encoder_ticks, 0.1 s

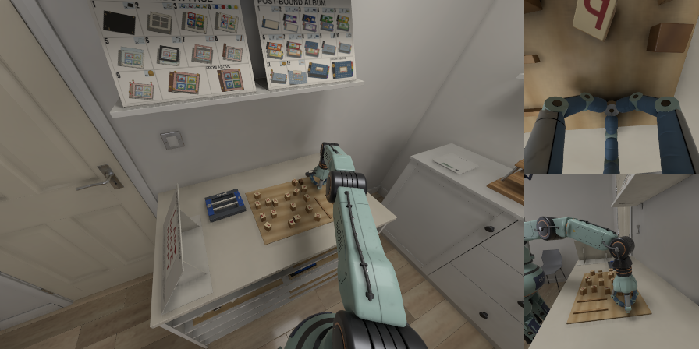R joints 34 76 29 3 68 1, 590 -404 8, 4 -2 -100, 81 -58 4, 16, tips 0 -16 132, 14 8 132, -14 8 132. Torso joints 311. Base. Camera 47 177 722, 70 -29 -65, -39 -92 0
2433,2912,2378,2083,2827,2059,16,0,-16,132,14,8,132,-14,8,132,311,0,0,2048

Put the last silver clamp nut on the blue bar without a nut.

2435,2906,2380,2090,2832,2049,1,0,-12,129,7,4,128,-8,4,128,311,0,0,2048
